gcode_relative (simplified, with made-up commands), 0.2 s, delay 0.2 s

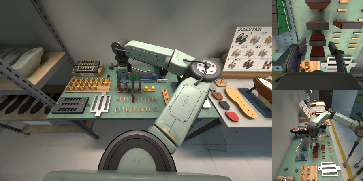R 680 85 96, 0 0 -100, -100 -3 0, 63. Base. Head 1 50. Camera 233 2 544, 64 1 -77, 2 -100 0

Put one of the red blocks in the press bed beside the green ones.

G91 G1 X-0.1 Y-0.2 Z-3.7 A0.0 B0.0 C0.0 S57.7
